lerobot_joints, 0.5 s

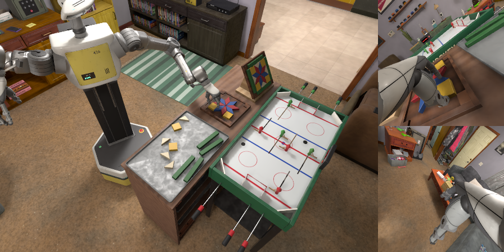R joints 90 115 -55 134 -85 89 -113, 376 -368 437, -1 0 -100, 91 -42 0, 104, tips 9 -10 133, 25 112 135, 7 113 135, -11 113 131. L joints -30 55 10 116 24 -46 43, 413 629 45, 16 7 -98, -91 -38 -18, 35, tips 13 -16 134, 16 -86 136, 7 -47 80, -11 -44 71. Torso joints 747. Base. Camera 1293 -21 1129, -56 30 -77, 46 89 0
{"right_j1.pos": 90.1, "right_j2.pos": 114.7, "right_j3.pos": -54.6, "right_j4.pos": 133.9, "right_j5.pos": -85.4, "right_j6.pos": 89.4, "right_j7.pos": -112.5, "right_grip.pos": 100, "right_thumb_x.pos": 8.8, "right_thumb_y.pos": -10.0, "right_thumb_z.pos": 133.1, "right_index_x.pos": 24.9, "right_index_y.pos": 112.3, "right_index_z.pos": 134.9, "right_middle_x.pos": 6.5, "right_middle_y.pos": 112.7, "right_middle_z.pos": 135.3, "right_ring_x.pos": -11.4, "right_ring_y.pos": 113.1, "right_ring_z.pos": 131.3, "left_j1.pos": -29.8, "left_j2.pos": 54.6, "left_j3.pos": 10.2, "left_j4.pos": 116.0, "left_j5.pos": 24.2, "left_j6.pos": -45.6, "left_j7.pos": 43.2, "left_grip.pos": 33, "left_thumb_x.pos": 12.9, "left_thumb_y.pos": -15.7, "left_thumb_z.pos": 134.0, "left_index_x.pos": 16.1, "left_index_y.pos": -85.8, "left_index_z.pos": 135.8, "left_middle_x.pos": 6.9, "left_middle_y.pos": -47.4, "left_middle_z.pos": 79.9, "left_ring_x.pos": -10.7, "left_ring_y.pos": -43.7, "left_ring_z.pos": 71.1, "t1.pos": 746.6, "forward.pos": 0.0, "left.pos": 0.0, "turn_left.pos": 0.0}

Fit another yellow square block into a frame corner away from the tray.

{"right_j1.pos": 90.1, "right_j2.pos": 114.7, "right_j3.pos": -54.7, "right_j4.pos": 133.9, "right_j5.pos": -85.4, "right_j6.pos": 89.4, "right_j7.pos": -112.5, "right_grip.pos": 100, "right_thumb_x.pos": 8.8, "right_thumb_y.pos": -9.9, "right_thumb_z.pos": 133.1, "right_index_x.pos": 24.9, "right_index_y.pos": 112.2, "right_index_z.pos": 134.9, "right_middle_x.pos": 6.5, "right_middle_y.pos": 112.7, "right_middle_z.pos": 135.4, "right_ring_x.pos": -11.4, "right_ring_y.pos": 113.0, "right_ring_z.pos": 131.4, "left_j1.pos": -30.9, "left_j2.pos": 63.0, "left_j3.pos": 11.8, "left_j4.pos": 122.8, "left_j5.pos": 33.0, "left_j6.pos": -49.2, "left_j7.pos": 42.9, "left_grip.pos": 33, "left_thumb_x.pos": 13.2, "left_thumb_y.pos": -15.9, "left_thumb_z.pos": 134.0, "left_index_x.pos": 16.1, "left_index_y.pos": -86.0, "left_index_z.pos": 135.8, "left_middle_x.pos": 6.9, "left_middle_y.pos": -47.4, "left_middle_z.pos": 80.1, "left_ring_x.pos": -10.6, "left_ring_y.pos": -43.7, "left_ring_z.pos": 71.2, "t1.pos": 746.6, "forward.pos": 0.0, "left.pos": -0.1, "turn_left.pos": 0.0}
